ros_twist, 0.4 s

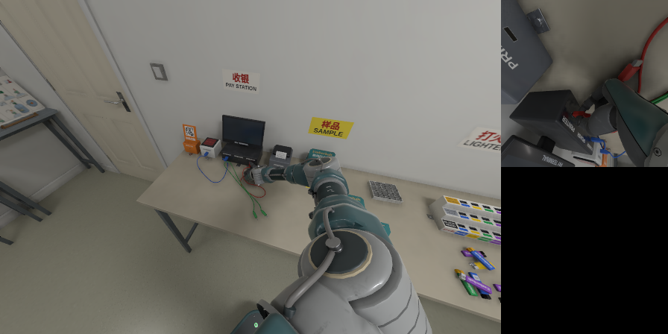R 627 -531 862, 90 -43 -7, -4 7 -100, 0, tips 16 36 124, 17 55 126, 6 45 62, -10 43 56, -22 42 51. Base. Head -42 45. Camera 113 -60 1548, 52 -48 -71, -68 -74 0

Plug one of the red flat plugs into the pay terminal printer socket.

twist: {linear: {x: -0.002, y: 0.001, z: -0.002}, angular: {x: 0.00, y: 0.00, z: 0.00}}
gripper: {position: 0.001}
thumb: {thumb_x: 0.000, thumb_y: 0.000, thumb_z: 0.000}
index: {index_x: 0.000, index_y: 0.000, index_z: 0.000}
middle: {middle_x: 0.000, middle_y: 0.000, middle_z: 0.000}
ring: {ring_x: 0.000, ring_y: 0.000, ring_z: 0.000}
little: {little_x: 0.000, little_y: 0.000, little_z: 0.000}
cmd_vel: {linear: {x: 0.000, y: 0.000}, angular: {z: 0.000}}
head: {pan: 0.00, tilt: 0.00}
